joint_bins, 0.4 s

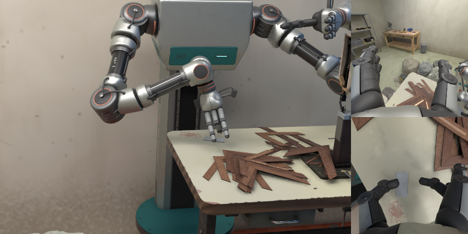R joints 46 22 -59 122 -130 96 -85, 395 6 43, 20 33 -92, 95 -31 10, 40, tips 0 -30 129, 23 94 137, 0 27 131, -23 90 139. L joints 53 38 -15 100 -86 59 -120, 618 171 452, 53 -84 -7, -84 -52 -12, 126, tips 0 76 145, 23 -74 147, 0 -74 147, -23 -74 147. Torso joints 607. Camera 2204 -585 772, -92 22 -34, 21 98 5

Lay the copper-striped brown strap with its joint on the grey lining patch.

144 126 132 86 164 109 53 79 128 128 128 128 131 126 128 127 127 128 133 124 128 128 128 128 128 128 128 255 128 128 128 128 128 128 128 128 128 128 128 128 128
